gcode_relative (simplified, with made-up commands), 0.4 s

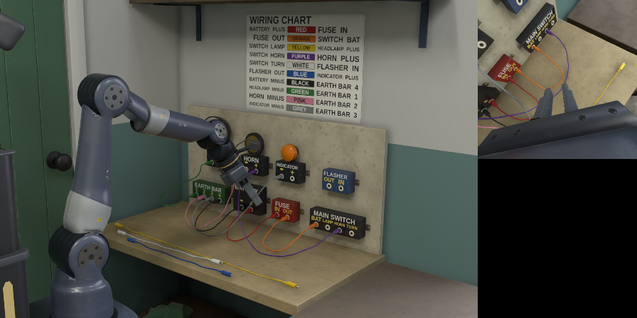R 547 -136 946, 43 -34 -83, -63 -78 0, 22. Base. Camera -749 -1180 1432, 74 63 -22, 65 -76 0

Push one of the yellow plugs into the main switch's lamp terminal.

G91 G1 X-32.1 Y-52.3 Z-33.9 A0.4 B-0.2 C-16.1 S21.5
